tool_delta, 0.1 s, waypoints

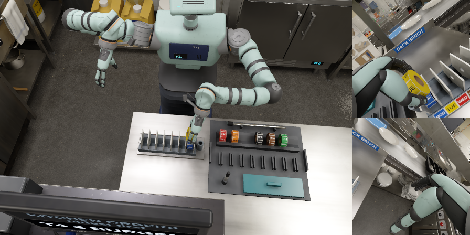R -258 887 696, 0 100 0, -45 0 -89, 81, tips 13 -10 103, 18 89 104, 3 90 105. L 64 1108 554, -22 98 2, 8 -1 100, 52, tips 13 -7 104, 20 -71 105, 5 -71 105. Base. Camera 1249, 0 87 50, 100 0 0

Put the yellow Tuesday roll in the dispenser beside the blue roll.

R500500500 L528497507500501500486t501478498i498511499m500511498 B500499500
